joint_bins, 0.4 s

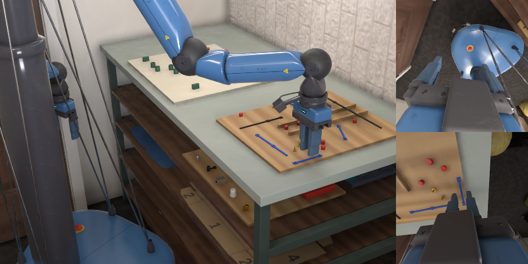R joints 75 25 75 0 -100 -49, 213 -703 826, 0 0 -100, -43 -90 0, 22. L joints 0 -37 99 0 -61 0, 150 216 629, 0 0 -100, 0 -100 0, 94. Torso joints 683. Base. Camera -894 -1244 1508, 69 56 -46, 62 -79 -4

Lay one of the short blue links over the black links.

128 127 118 128 139 128 49 128 128 128 128 128 128 255 128 128 128 128
